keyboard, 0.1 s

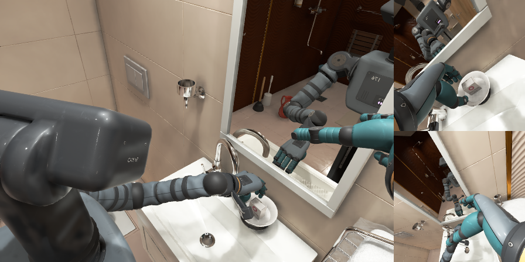R 189 190 262, -34 46 82, 94 7 35, 96, tips 15 -12 123, 21 106 124, 4 106 125, -13 107 122, -28 104 102. L 193 654 505, 20 96 18, -82 27 -51, 48, tips 15 -15 125, 21 -78 125, 4 -78 126, -12 -78 122, -28 -80 109. Camera 1627, 2 60 80, 100 -3 0

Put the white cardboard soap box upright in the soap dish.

L> a20 r1 s8 e1 l1
